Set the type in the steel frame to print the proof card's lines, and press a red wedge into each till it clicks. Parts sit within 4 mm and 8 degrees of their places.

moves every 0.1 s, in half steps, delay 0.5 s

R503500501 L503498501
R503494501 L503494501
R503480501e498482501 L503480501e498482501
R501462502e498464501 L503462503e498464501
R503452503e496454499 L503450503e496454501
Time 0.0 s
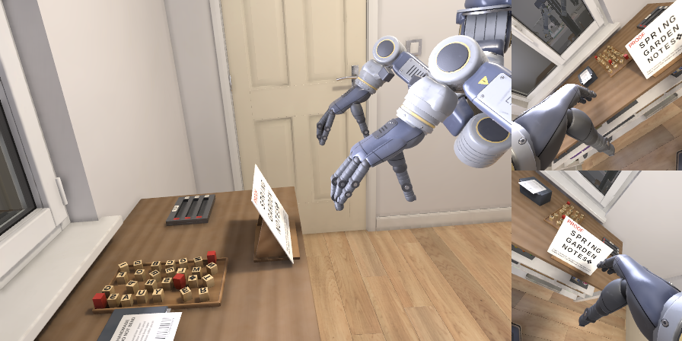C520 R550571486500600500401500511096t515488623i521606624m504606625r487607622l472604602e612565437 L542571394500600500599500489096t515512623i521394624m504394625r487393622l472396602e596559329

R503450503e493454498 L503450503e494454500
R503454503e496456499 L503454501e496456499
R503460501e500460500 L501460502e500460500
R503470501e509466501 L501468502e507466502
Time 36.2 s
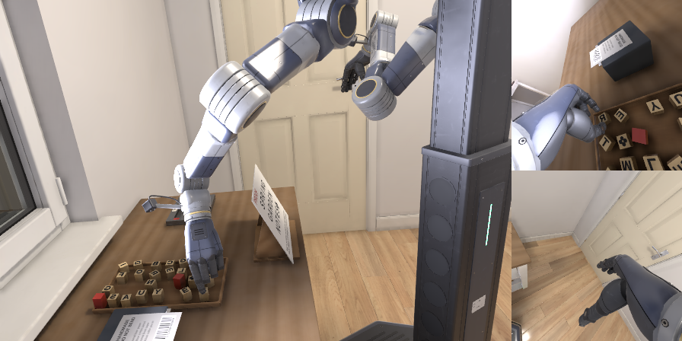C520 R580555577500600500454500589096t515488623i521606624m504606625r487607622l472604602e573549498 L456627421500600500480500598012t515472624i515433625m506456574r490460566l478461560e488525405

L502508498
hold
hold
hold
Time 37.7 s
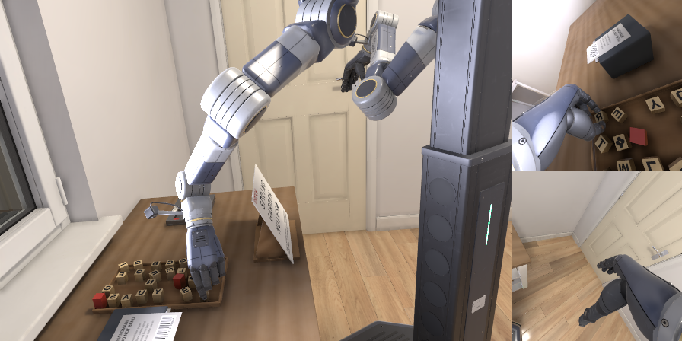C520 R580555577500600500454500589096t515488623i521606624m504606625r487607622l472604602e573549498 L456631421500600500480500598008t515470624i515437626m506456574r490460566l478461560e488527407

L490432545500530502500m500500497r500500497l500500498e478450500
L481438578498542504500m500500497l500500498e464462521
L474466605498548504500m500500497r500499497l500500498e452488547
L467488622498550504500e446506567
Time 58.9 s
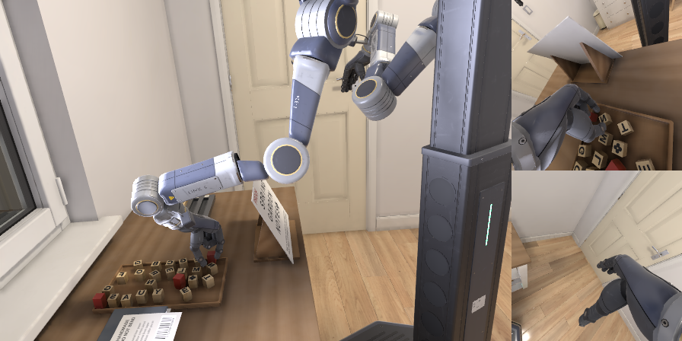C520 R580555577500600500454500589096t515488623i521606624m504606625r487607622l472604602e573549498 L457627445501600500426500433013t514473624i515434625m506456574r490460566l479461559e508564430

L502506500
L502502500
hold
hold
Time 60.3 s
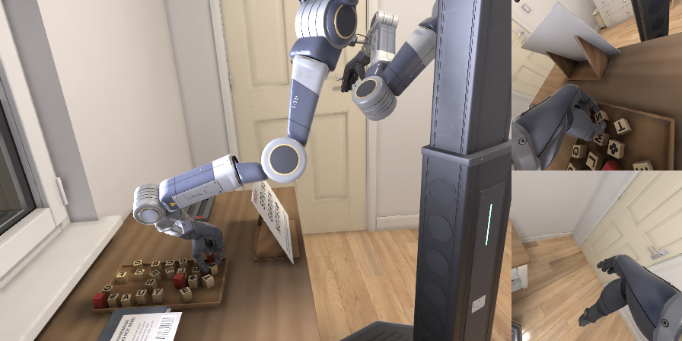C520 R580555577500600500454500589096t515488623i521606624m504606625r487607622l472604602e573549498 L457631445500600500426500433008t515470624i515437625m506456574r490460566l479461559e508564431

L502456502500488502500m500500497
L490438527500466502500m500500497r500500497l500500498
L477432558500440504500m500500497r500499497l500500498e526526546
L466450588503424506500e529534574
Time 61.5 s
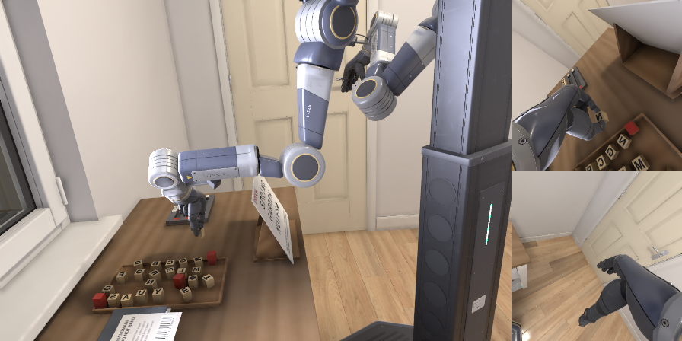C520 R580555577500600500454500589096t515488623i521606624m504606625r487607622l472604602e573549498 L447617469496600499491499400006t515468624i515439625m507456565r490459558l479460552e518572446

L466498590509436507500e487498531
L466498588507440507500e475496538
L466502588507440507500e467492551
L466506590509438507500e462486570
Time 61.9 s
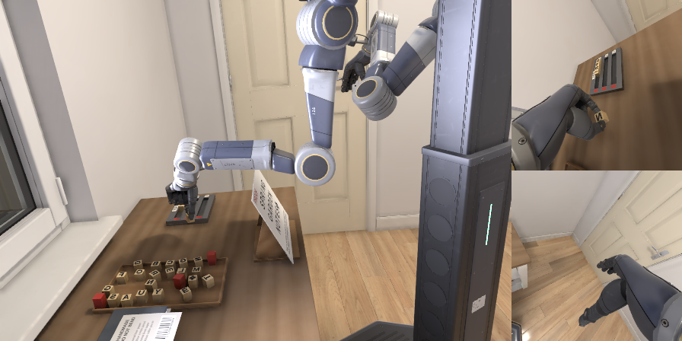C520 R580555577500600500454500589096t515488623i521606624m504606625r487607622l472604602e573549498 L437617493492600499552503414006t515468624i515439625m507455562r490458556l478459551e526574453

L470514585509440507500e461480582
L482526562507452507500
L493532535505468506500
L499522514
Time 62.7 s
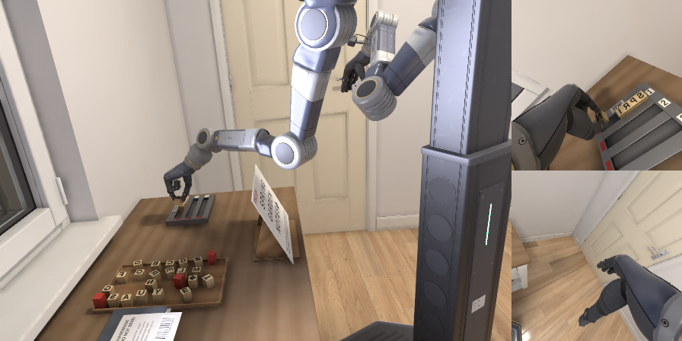C520 R580555577500600500454500589096t515488623i521606624m504606625r487607622l472604602e573549498 L422621528485599501598515490006t515468624i515439625m507455562r490457556l478458551e516570474

L502502502
L502508502
L502510502500498502500
L502508502
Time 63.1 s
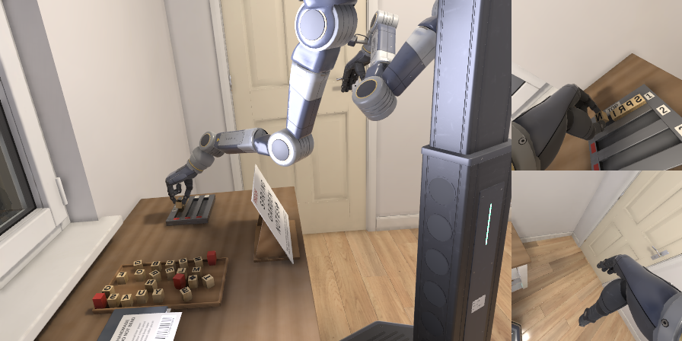C520 R580555576500600500454500589096t515488623i521606624m504606625r487607622l472604602e573549498 L421624530484599501599516497006t515468624i515439625m507455562r490457556l478458551e514569476

L502508502
L502508500
L502506500
L504504498
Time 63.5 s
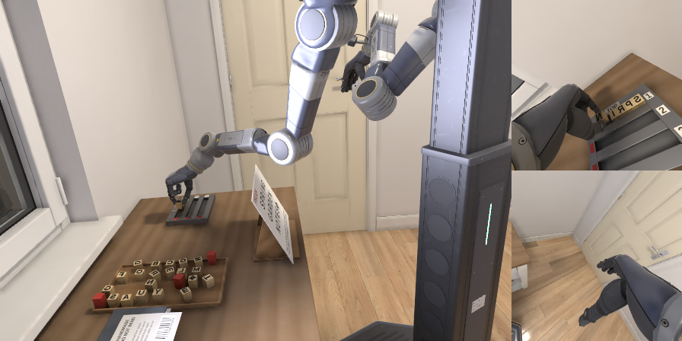C520 R580555577500600500454500589096t515488623i521606624m504606625r487607622l472604602e573549498 L421625530484599500599516497006t515468624i515439625m507455562r490457556l478458551e514569476

L506500499
L504500500499500494500
L500504500501500484500
L496506498500500480500
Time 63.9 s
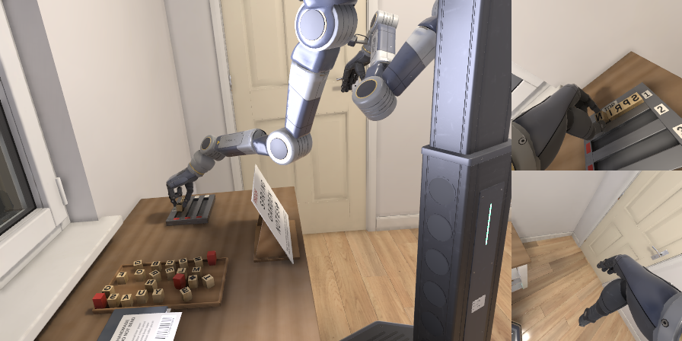C520 R580555577500600500454500589096t515488623i521606624m504606625r487607622l472604602e573549498 L421627531484599500599516498006t515468624i515439625m507455562r490457556l478458551e513568477

L494508501500500480500
L496506504501500486500
L499502506499500494500
L503500506
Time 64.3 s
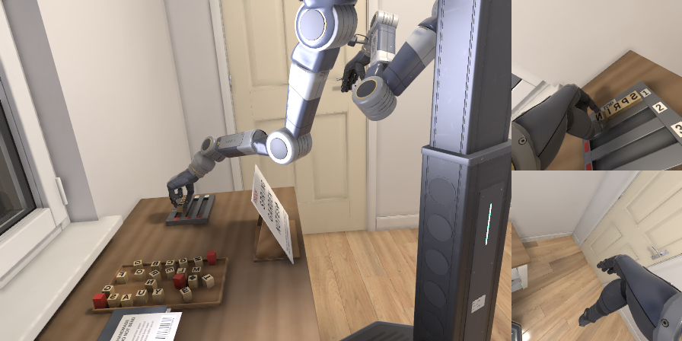C520 R580555577500600500454500589096t515488623i521606624m504606625r487607622l472604602e573549498 L421628531487599500599513498006t515468624i515438625m507455562r490457556l478458551e512568478

hold
hold
hold
Lt502490497i502510497
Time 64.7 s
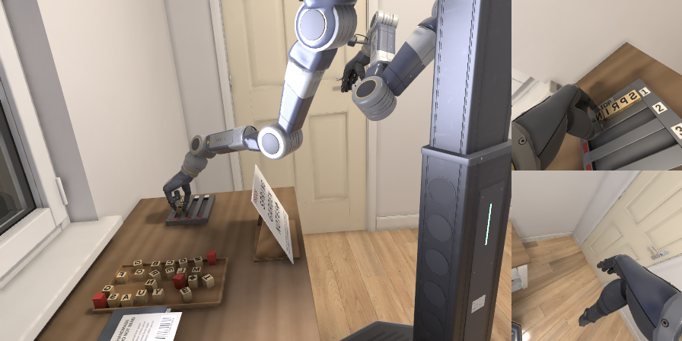C520 R580555577500600500454500589096t515488623i521606624m504606625r487607622l472604602e573549498 L420630532499600500600501498006t515468624i515438625m507455562r490457556l478458551e507565481

Lt500497499i500503499
Lt500501500i500499500
Lt500502500i500498500
Lt500503500i500497500
hold
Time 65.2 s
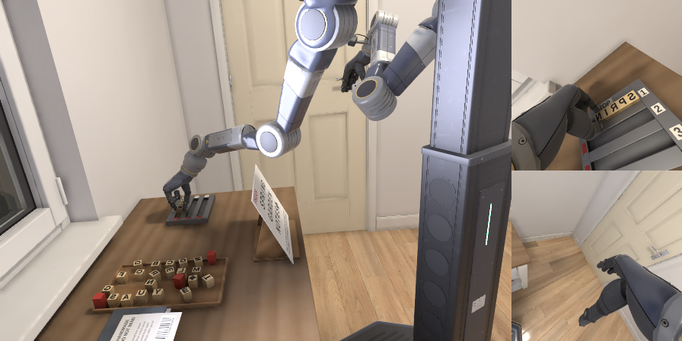C520 R580555576500600500454500589096t515488623i521606624m504606625r487607622l472604602e573549498 L420630532500600500600500498006t515468624i515438625m507455562r490457556l478458551e507565482

Lt501502500
hold
L502494498
L502474496500504500500i500499500
L505454486500512500500t500501500m500501503r500501502l500501501
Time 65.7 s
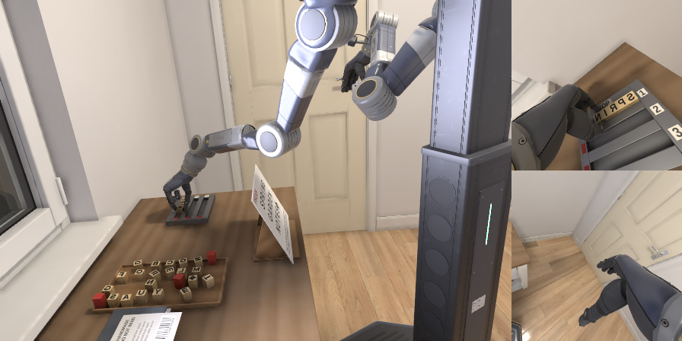C520 R580555577500600500454500589096t515488623i521606624m504606625r487607622l472604602e573549498 L421630532500600500600500498010t514470624i515435625m507455562r490457556l478458551e507565482

L513450451500526500500m500501506r501503503l500501503
L522456414500540500500r500502506
L528474389500548500500m500502505r500501504l501501506
L531490377500550500500m500502504r500500503
L530498373500552500500m500501504r500500502l500500503
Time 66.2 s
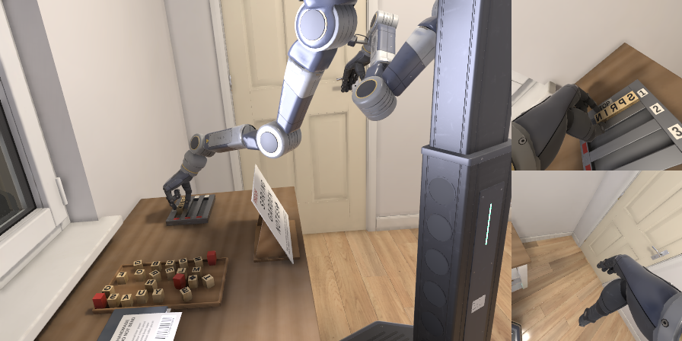C520 R580555577500600500454500589096t515488623i521606624m504606625r487607622l472604602e573549498 L421628532500600500600500497012t515472624i515434625m507455562r490457556l478458551e508565481

L531498375500552500500r500500502l500500502
L533500376500552498500r500500502
L532500374500552498500m500499502r500500502
L530500373500552500500r500500502l501501501
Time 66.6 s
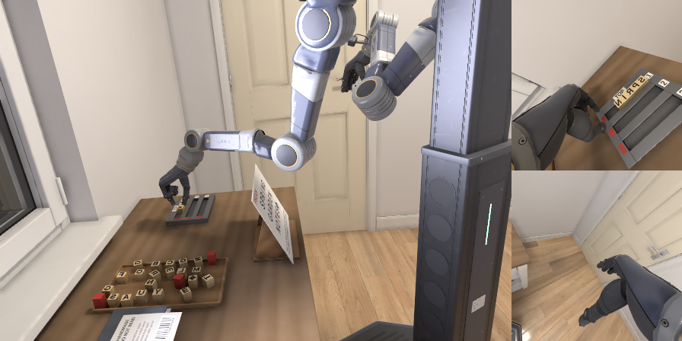C520 R580555576500600500454500589096t515488623i521606624m504606625r487607622l472604602e573549498 L425620513500600500594500466012t515472624i515434625m507457569r490460562l478460556e520573465

L530500375498552500500
L531508381498550498500
L526518395500546498500
L518528430500534498500
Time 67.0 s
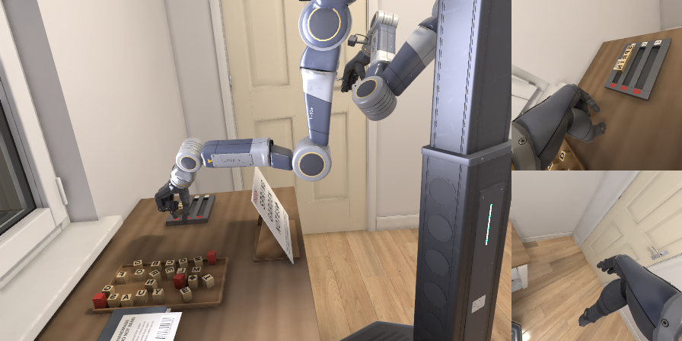C520 R580555577500600500454500589096t515488623i521606624m504606625r487607622l472604602e573549498 L431620489500600500578500437012t515472624i515434625m507458572r490460564l478460559e526574460

L511534465498520498500
L507522487498510498500
hold
hold
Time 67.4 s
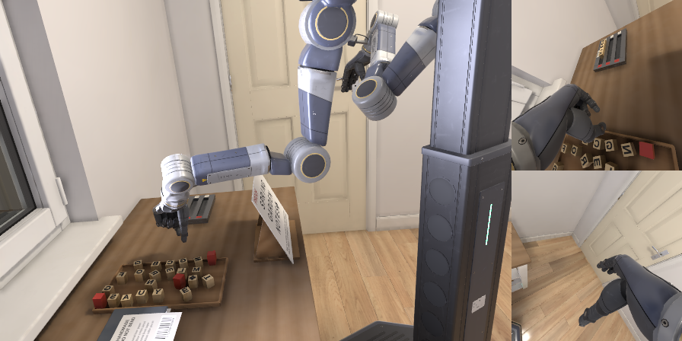C520 R580555576500600500454500589096t515488623i521606624m504606625r487607622l472604602e573549498 L437620462499600500549500413012t515472624i515434625m507457574r490460566l479461560e520573457

hold
hold
L496502500
L492504501
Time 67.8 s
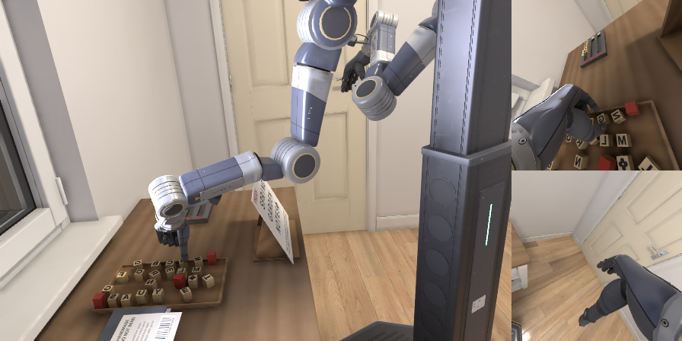C520 R580555576500600500454500589096t515488623i521606624m504606625r487607622l472604602e573549498 L440626452500600500532500405012t515472624i515434625m507457574r490460566l479461560e515571454

L492504501
L498506500
L502508500
L502510500
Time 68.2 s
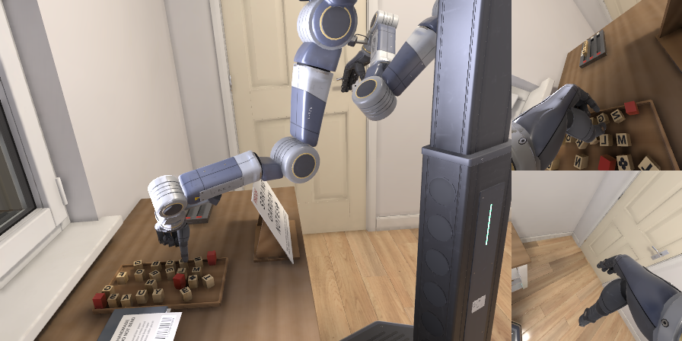C520 R580555577500600500454500589096t515488623i521606624m504606625r487607622l472604602e573549498 L440626452500600500532500405012t515472624i515434625m507457574r490460566l479461560e514571454

L502510498
L502510498
L502510500
L502506500
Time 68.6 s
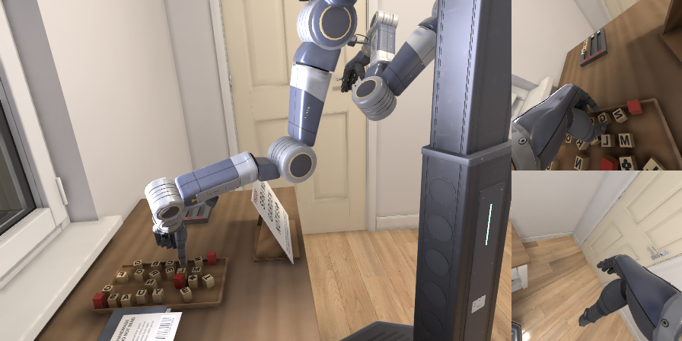C520 R580555577500600500454500589096t515488623i521606624m504606625r487607622l472604602e573549498 L438628453500600500532500405012t515472624i515434625m507457574r490460566l479461560e513571454

L502502500
hold
hold
Lt500498500i499502500
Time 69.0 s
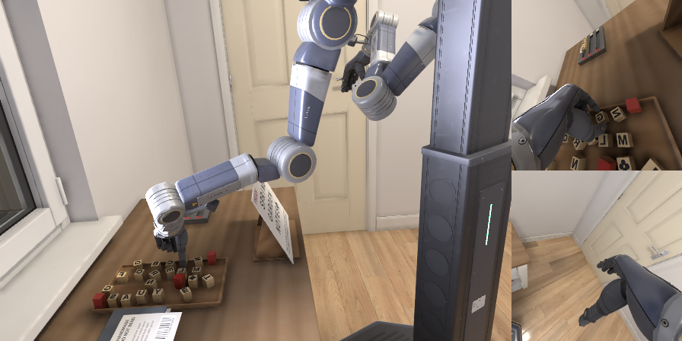C520 R580555577500600500454500589096t515488623i521606624m504606625r487607622l472604602e573549498 L438631452500600500532500405012t515472624i515434625m507457574r490460566l479461560e512571454

Lt500496500i500504500
hold
Lt500497500i500504500
Lt501500500i500501500
Lt501494498i501507498m499500499r500499499l500499498
Lt501488497i502512496m500500497r500500497l500500497
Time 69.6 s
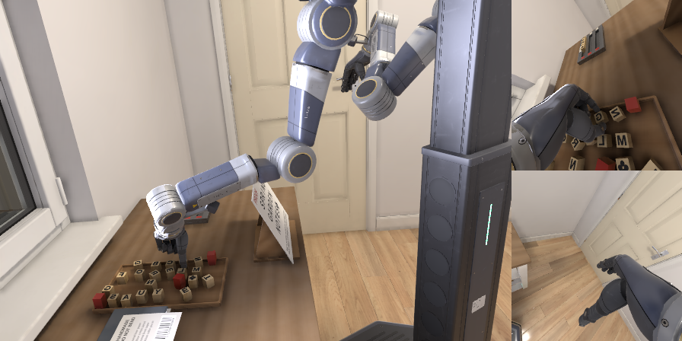C520 R580555577500600500454500589096t515488623i521606624m504606625r487607622l472604602e573549498 L438632453500600500532500405011t515472624i515434625m507457574r490460566l479461560e512571454

Lt501486495i502514495l501500497
L502496498t501486496m500500497r500500497l501500497
L502478500500498500500i502514496m500500497r500500497
L502458502500494502500m500500497r500500497l500500498
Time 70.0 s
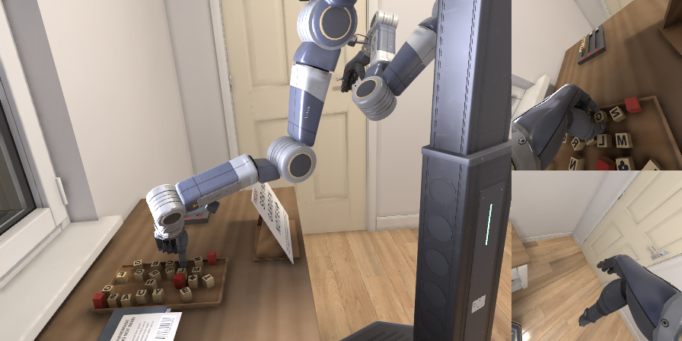C520 R580555577500600500454500589096t515488623i521606624m504606625r487607622l472604602e573549498 L438631453500600500532500405008t515470624i515437625m507457574r490460566l479461560e512571454

L498440524500480504500m500500497r500500497l500500498
L491430553500464504500
L484448584503454506500t501486496m500500497r500499497l500499498
L478476607503450506500
